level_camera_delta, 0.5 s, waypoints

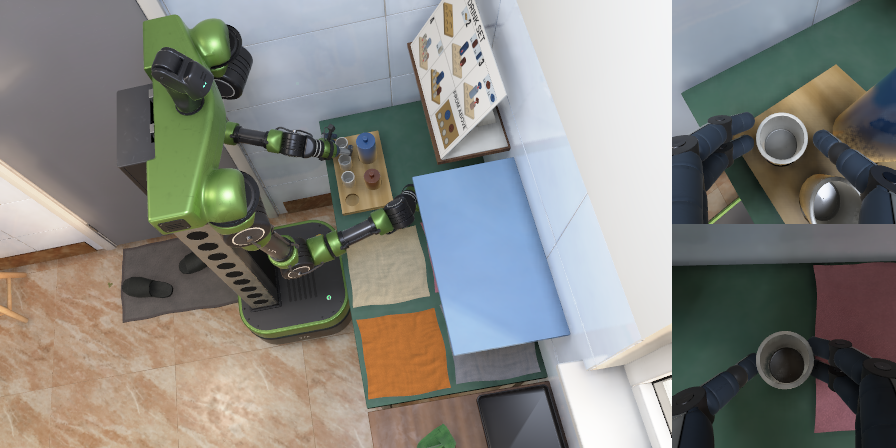R 107 1754 805, 64 74 17, 26 0 -97, 39, tips 0 -27 145, 12 28 146, -12 28 146. L -214 1763 1058, 36 73 58, 84 2 -54, 53, tips 0 35 145, 12 -35 146, -12 -35 146. Base. Camera 1825, -12 91 39, 99 13 0

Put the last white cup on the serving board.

R300478494499467501485t500514496i500488497m500487497 L492466498499519500501t500500500i500500500m500500500 B500500500
